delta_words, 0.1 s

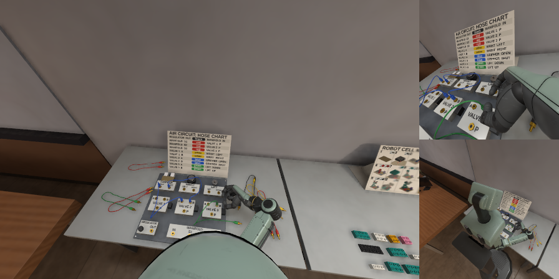R 70 791 341, -77 63 -10, -3 11 99, 10, tips 22 35 129, 23 78 131, 8 52 86, -13 49 77. Base. Head 3 44. Camera 889, 0 70 72, 100 0 0

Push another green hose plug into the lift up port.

R right 6 up 5 away 5 tipnear 5 tipright 6 close 1t500500500i500500500m500501503r500499503
